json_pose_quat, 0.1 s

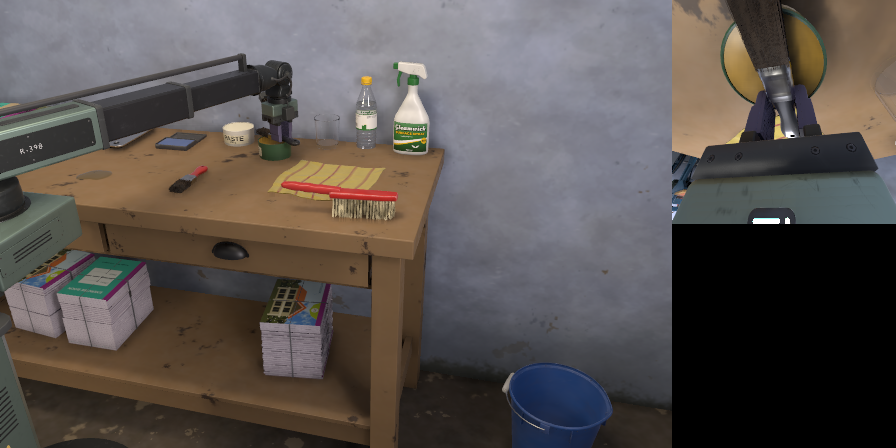R 815 -333 949, 0 0 -100, 87 -50 0, 27. Base. Camera -808 -958 1525, 86 24 -45, 27 -96 -2
{"arm": {"position": [0.815, -0.333, 0.949], "rotation": [0.000, -0.866, -0.499, 0.000], "gripper": 0.027}, "base": [0.000, 0.000, 0.000]}

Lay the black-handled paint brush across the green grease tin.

{"arm": {"position": [0.815, -0.333, 0.946], "gripper": 0.000}}
